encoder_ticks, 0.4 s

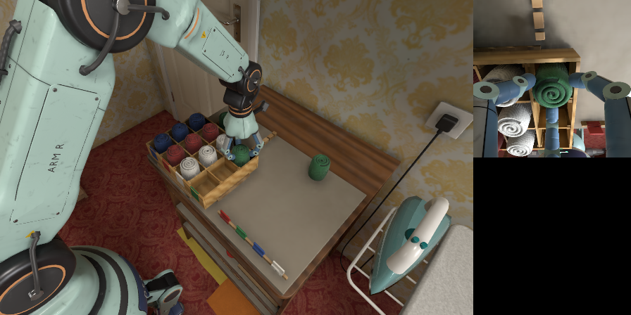R joints -16 27 103 -4 41 131, 458 139 103, 0 0 -100, -38 -93 0, 48, tips 0 -32 146, 28 16 146, -27 16 146. Torso joints 262. Base. Camera 169 -284 684, 35 54 -77, 83 -56 -1
1862,2360,3220,2006,2519,3538,48,0,-32,146,28,16,146,-27,16,146,262,0,0,2048

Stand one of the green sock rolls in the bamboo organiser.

1862,2365,3222,2005,2510,3539,55,0,-36,146,32,18,146,-30,18,146,262,0,0,2048
